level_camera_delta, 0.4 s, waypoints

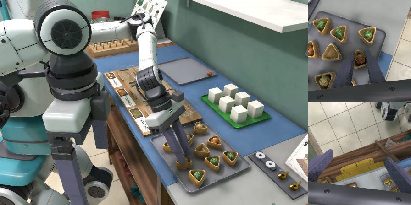R -116 355 323, 0 100 0, 9 0 100, 128. L 87 566 568, 40 87 -29, -58 0 -81, 28. Base. Camera 616, -1 55 84, 100 1 0

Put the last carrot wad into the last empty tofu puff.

L509459531500500499500
